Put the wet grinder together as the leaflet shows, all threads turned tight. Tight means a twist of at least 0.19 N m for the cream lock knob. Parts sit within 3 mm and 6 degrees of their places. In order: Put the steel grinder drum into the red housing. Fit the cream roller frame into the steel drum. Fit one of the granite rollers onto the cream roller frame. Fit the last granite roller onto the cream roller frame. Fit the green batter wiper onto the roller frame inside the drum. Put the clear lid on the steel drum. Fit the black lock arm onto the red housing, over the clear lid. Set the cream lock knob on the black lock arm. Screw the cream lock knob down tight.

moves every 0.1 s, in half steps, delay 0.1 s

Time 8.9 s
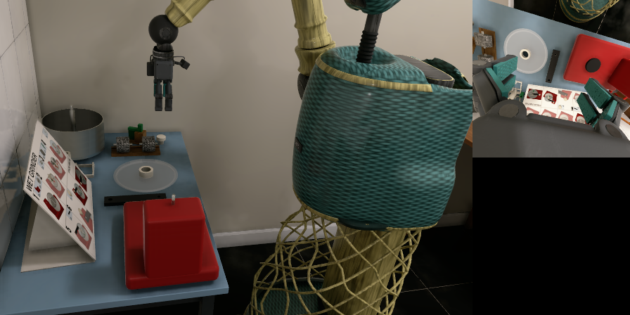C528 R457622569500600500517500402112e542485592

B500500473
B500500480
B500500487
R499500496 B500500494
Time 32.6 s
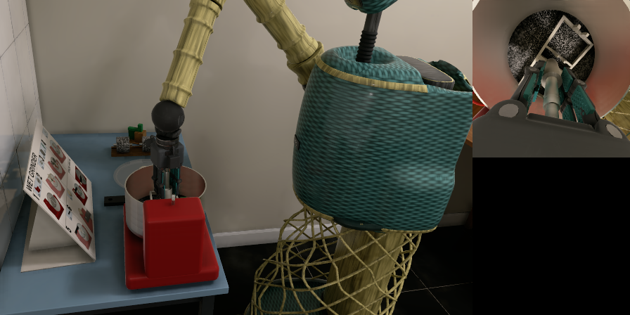C528 R468666510499600501583500555031e503515575

hold
hold
hold
R500494502
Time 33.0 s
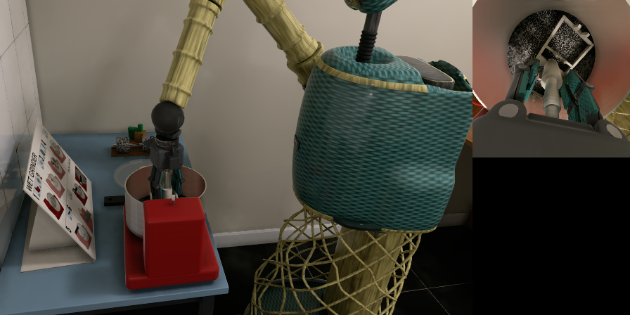C528 R468666510499600501583500555052e503515575

R497482504
R491466516500502500500
R477454534500504500500
R462452558500504500504
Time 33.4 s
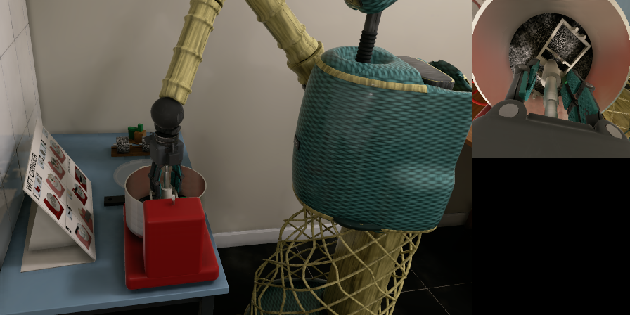C528 R467663511499600501583500555052e504513578

R449460584500506500500
R441474600500508500509
R439486610500508500500
R443500613500510500505
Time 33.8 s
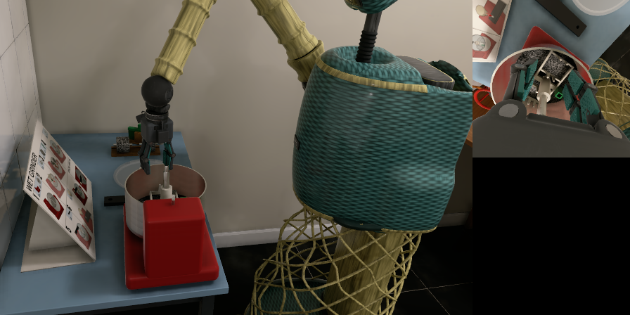C528 R457654528499600501586500551061e505510595

R447514614500510500500
R448524616502508500505
R452532617502508500500
R458536618500510500504
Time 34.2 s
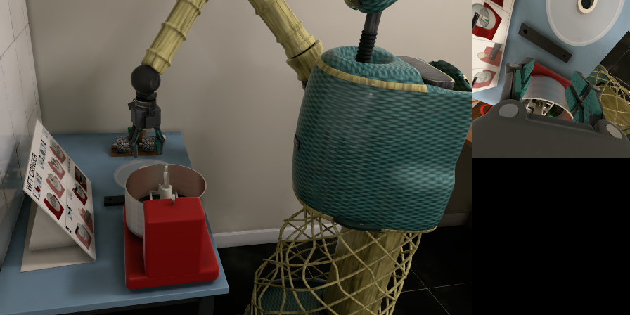C528 R445656553500600500589500545071e503513613

R464538619500510500500
R468536620502508500503e492526570
R470536620502508502500e496528571
R474538621502510502500
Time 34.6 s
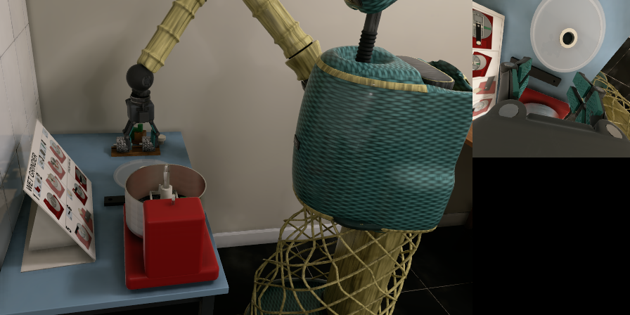C528 R436664579500600500592500539077e500519629

R480538622502508500500
R483536623502508500500
R487536624500508500500
R491534625500510500500
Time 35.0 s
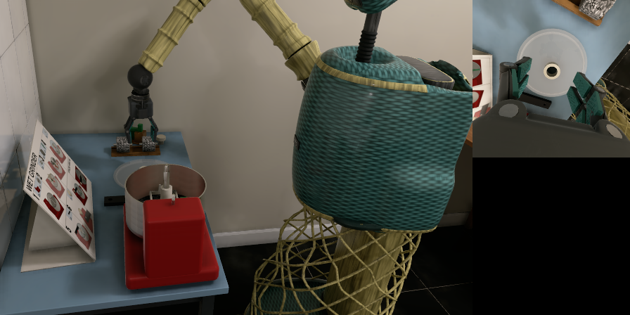C528 R431672606500600500594500533077e501526645

R495536626502510500500
R499534616502508500500
R502528602502506500500e518528561
R502520580502506500500
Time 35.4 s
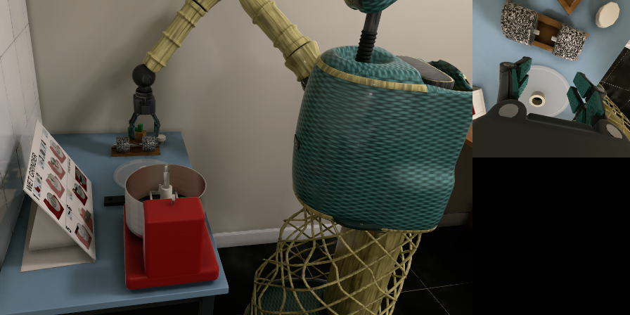C528 R430680632500600499596500527077e504533661

R502514551
R503508525502502500500
R502502509
hold
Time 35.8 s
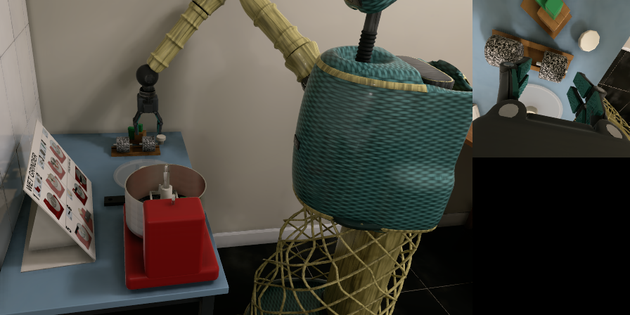C528 R431684645500600500597500524077e506537669

R500498500
hold
hold
hold
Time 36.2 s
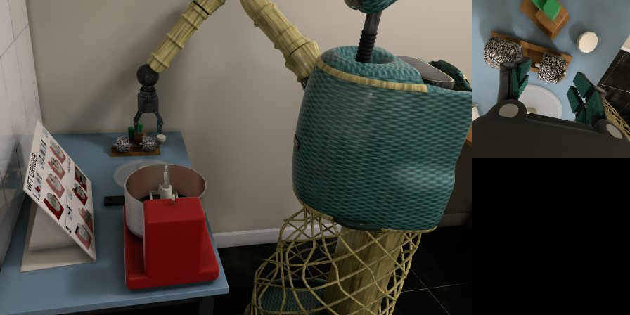C528 R431684646500600500597500524077e507536669

R501506496
R501516496
R501528496
R500534498
R500528498
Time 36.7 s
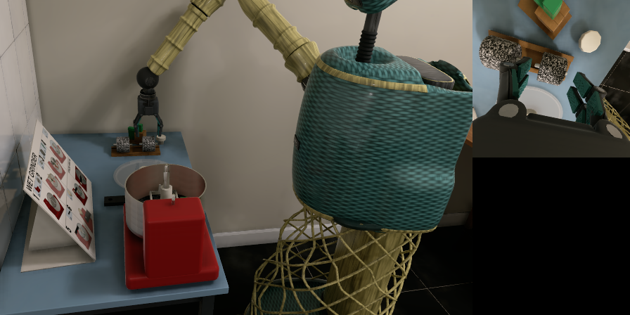C528 R431687645500600500597500524077e504538668

R500518498
R500508498
hold
hold
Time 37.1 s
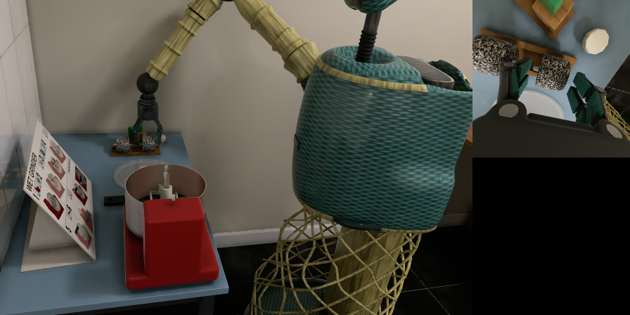C528 R431692645500600500597500524077e502541667

R502498500500500500463
hold
hold
hold
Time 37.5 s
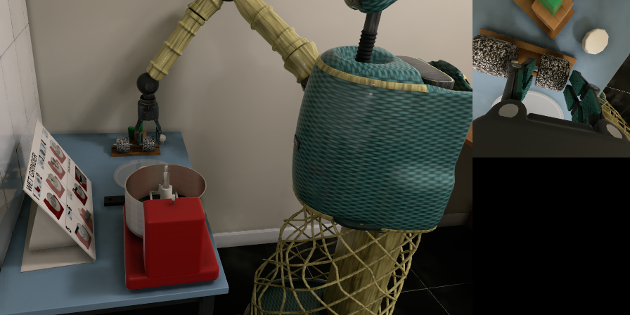C528 R431692645500600500597500524052e502541667

hold
hold
R501488496500498500500
R502472488
R506452469500492500500
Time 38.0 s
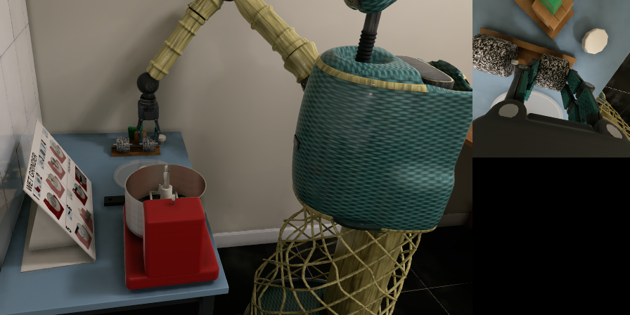C528 R431691645500600500597500525052e502540667

R515438448500484502500
R522432423500478502500
R526432403500472502500
R530436390500468500500e515456464
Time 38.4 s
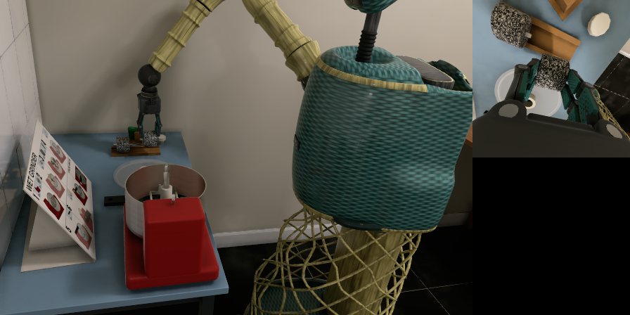C528 R434679632499600500593501537052e507532664

R531440386500466500500e513460466
R531440386500466502500e513462464
R531440384500466502500
R533442384500466502500
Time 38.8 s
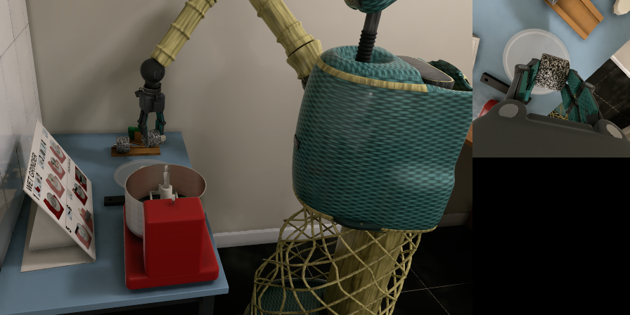C528 R441666608498600500581502559052e510522655

R531442384498466502500
R531440384498466502500
R531440386500466502500
R531440384500466502500
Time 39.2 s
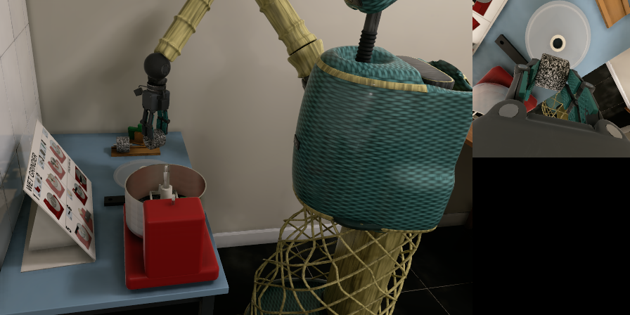C528 R448654583496600500563503578052e512515645

R532442382500466502500
R531442384500464502500
R531442386500464502500
R531442386500466502500e496490458
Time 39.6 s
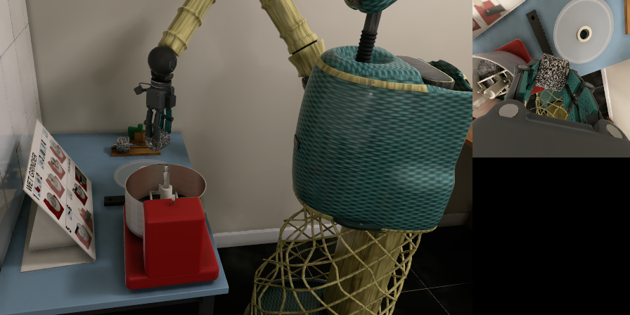C528 R455642558495600499541503591052e513509634

R531442384500466502500
R529442384500466502500
R529442384500466502500
R532450382500466502500
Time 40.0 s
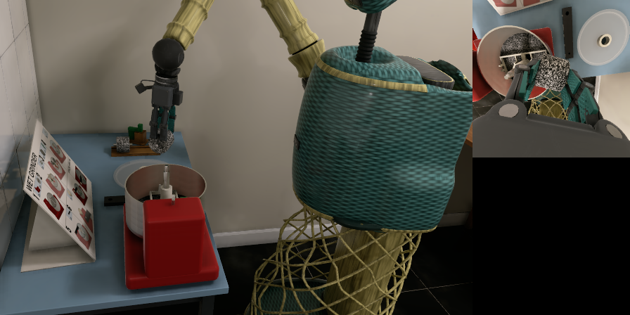C528 R462630534494600499516502599052e512507624

R532460382500466502500
R532478382502466502500
R531498388502466502500
R527524405500472502500
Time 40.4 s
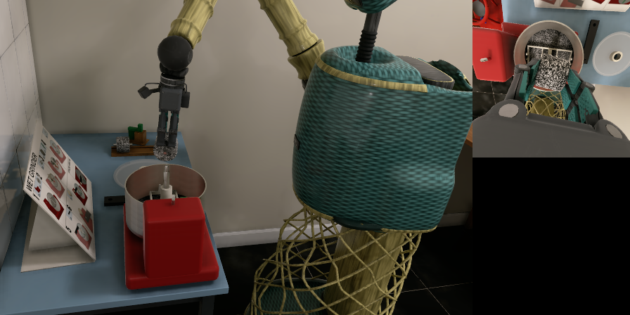C528 R469624509492600499491500600052e510506608

R520546429500478502500
R511568457500488502500
R506582481498494500500
R503582495498498500500e470532467
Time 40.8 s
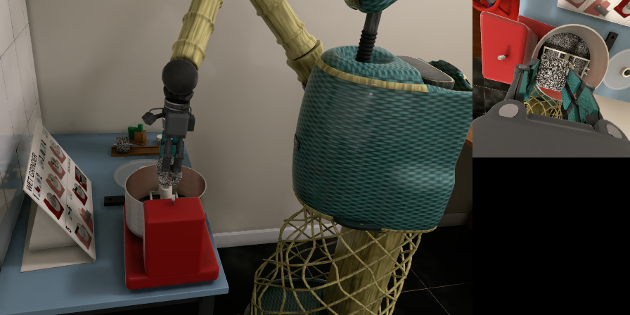C528 R472636495492600499477499597052e505510593

R500572502e475528471
R500548502
R500526500
R502510502
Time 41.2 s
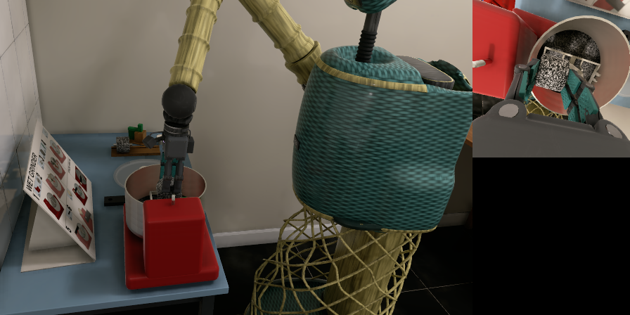C528 R472650495492600498476500597052e499516586

R502504502
hold
hold
hold
R500502502
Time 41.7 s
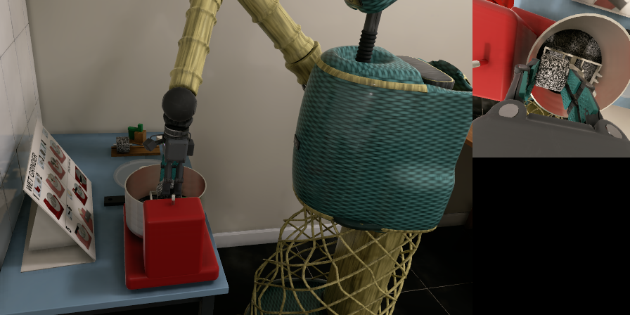C528 R472651495492600498476500597052e499517585

R498512502
R498528502500502500500
R500540500
R502550500
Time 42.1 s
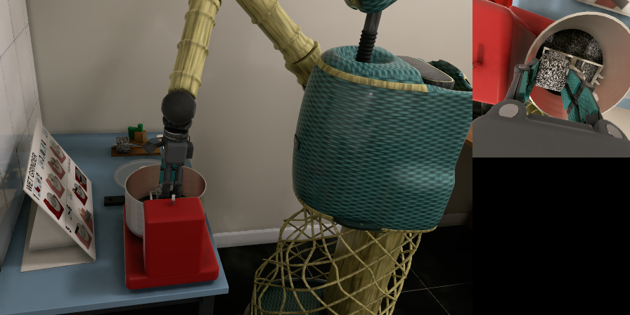C528 R472655495492600498477500597052e498518584

R502552500
R500546500
R500536500
R502528500
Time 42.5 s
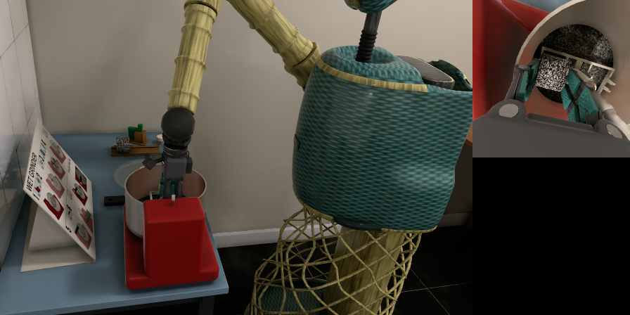C528 R472666495492600498477500597052e495523578

R502524500
R502516500
R500508500
R502500500498500500500
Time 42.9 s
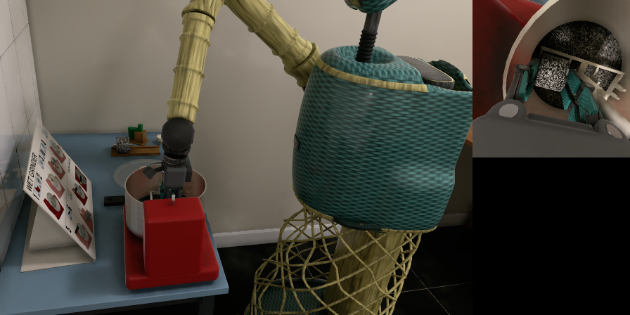C528 R472672495492600498477500597052e494525574

hold
hold
R500502500
R500504500500500500510
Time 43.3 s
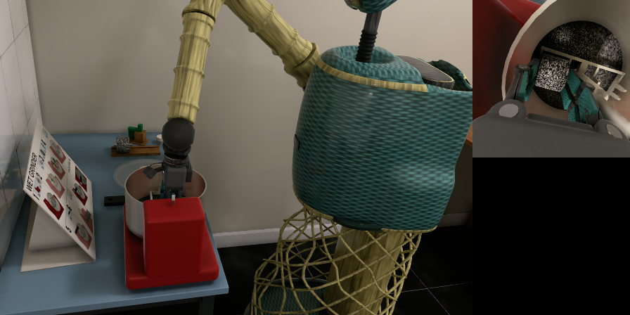C528 R472672495492600497477501597052e494525574

R500504500500500500506
hold
hold
R500498500
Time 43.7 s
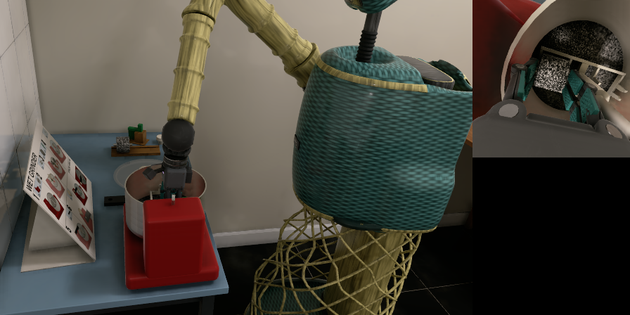C528 R472673495492600498477500597058e494525574

R500488500
R500476500
R502456500
R502436500
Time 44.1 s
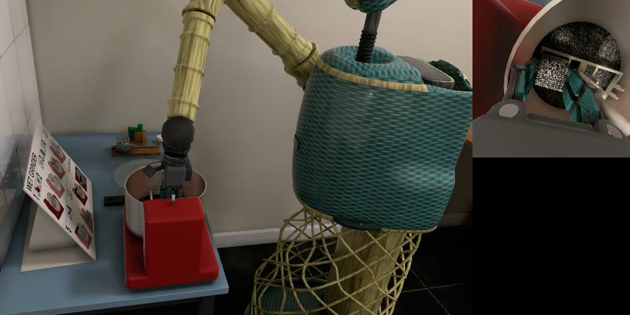C528 R472670495492600498477500597058e494524575

R500418500
R498408500
R498406502
R497410504500502498500e520474553
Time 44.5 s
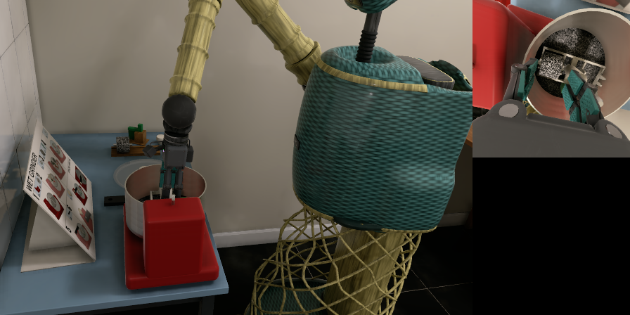C528 R472654495491600497477500597058e499517584

R492424519500506498500e516480554
R482444537498512498500
R471470564498520498500
R460492586498526498505
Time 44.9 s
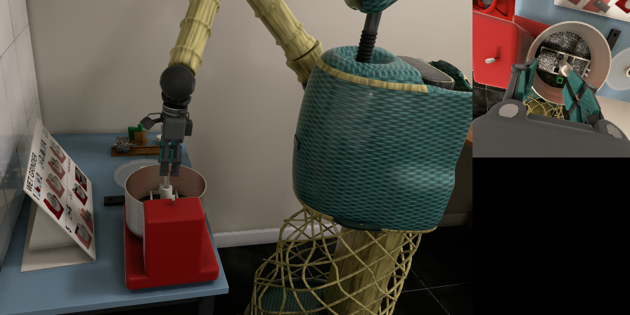C528 R470637499492600497482501598058e503512596

R453510601498530498500
R450522608500534498508
R447532610500534498500
R450536608500534498503
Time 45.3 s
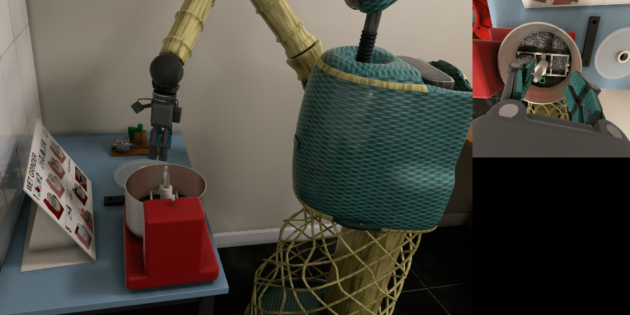C528 R460638520493600497504503600067e504511610

R450538608500534498500
R450540608500534498503
R450542606500534498500e491520553
R450542606500534498503
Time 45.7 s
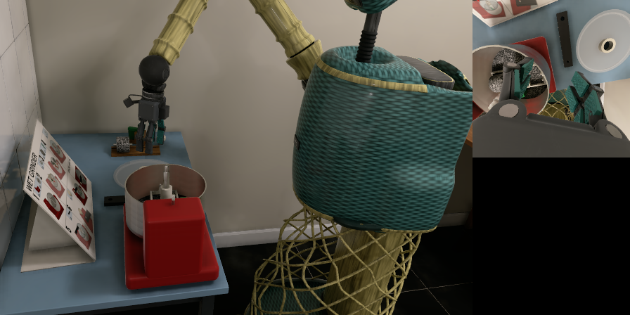C528 R450647544495600498529503596073e504514623

R452542609500534498500
R452542607500532498500
R450542606500532500500
R450542606502534500500
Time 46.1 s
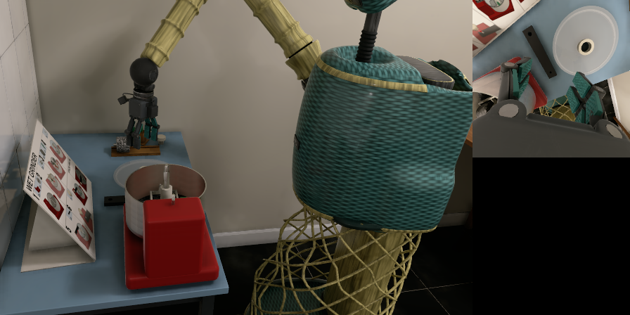C528 R439656567497600498552503585076e502519634

R452542607502534498500
R450540606500534498503
R450542608500532498500
R452542609502532498500
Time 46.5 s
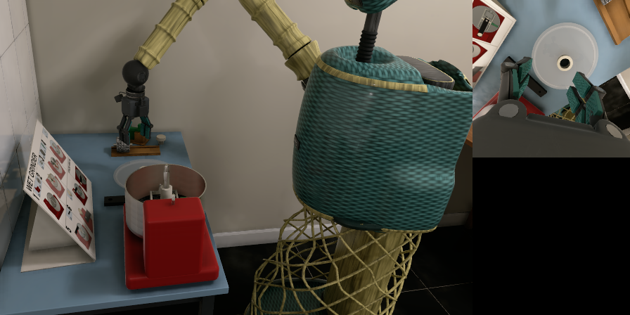C528 R428665590498600498572503569078e500526644

R452542607502534498500e486540538
R451540604502534500500
R450542606502534500500
R451542604502532498500
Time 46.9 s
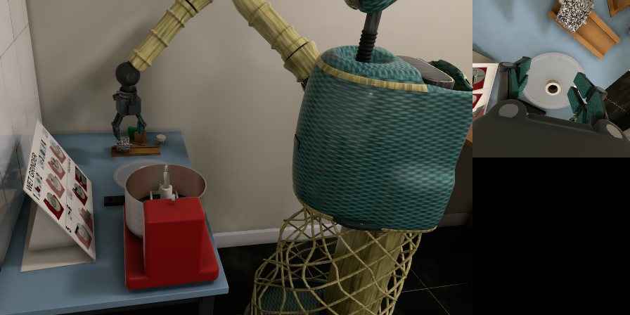C528 R417674614499600499587501549079e497535653

R455536593502530498500
R463530580502524500500
R475520554502516502500
R485510532502510502500
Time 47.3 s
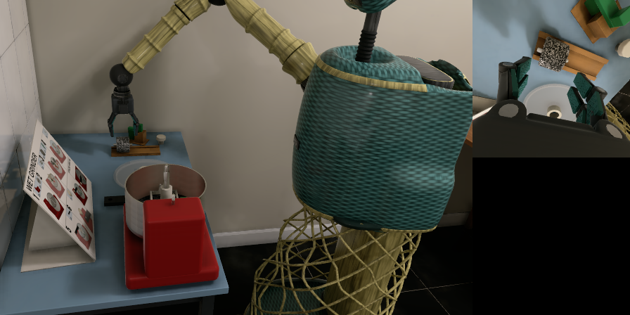C528 R408682635501600500596500529079e493545659

R493504513500506500500
hold
R500500500
hold
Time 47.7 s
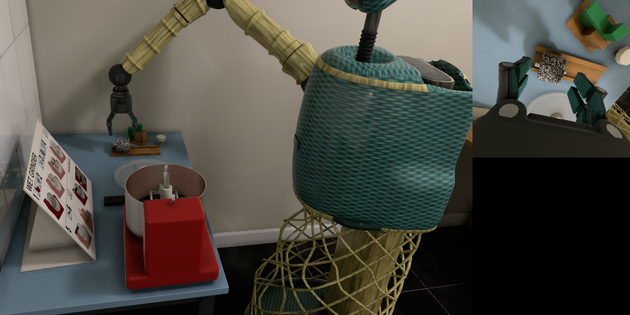C528 R406684639500600499597500524079e493547660

hold
hold
R500506498
R501514496
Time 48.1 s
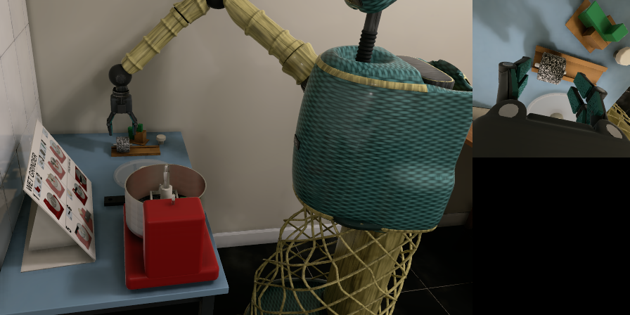C528 R406684640500600500597500524079e493547660

R501526494
R501530494
R503526496
R500518498
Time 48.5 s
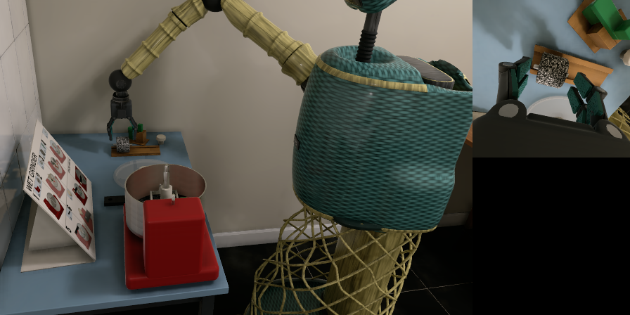C528 R406690639500600500597500524079e491550659

hold
hold
R502498500502498500461
hold
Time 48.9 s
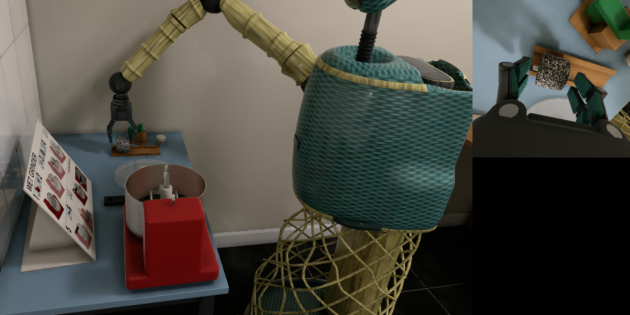C528 R406692639500600500597500524078e490551659

R500500498500500500500
hold
hold
hold
R503488496500502500500
